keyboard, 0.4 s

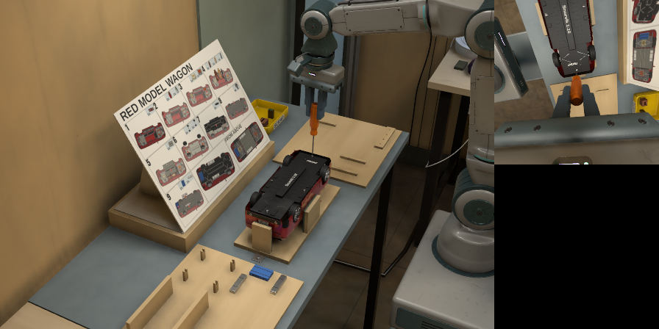R 144 758 1311, -1 100 1, -83 -1 56, 17. Camera 983, -1 57 82, 100 2 0

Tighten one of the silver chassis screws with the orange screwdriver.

> a1 f1 w1 q52 x17
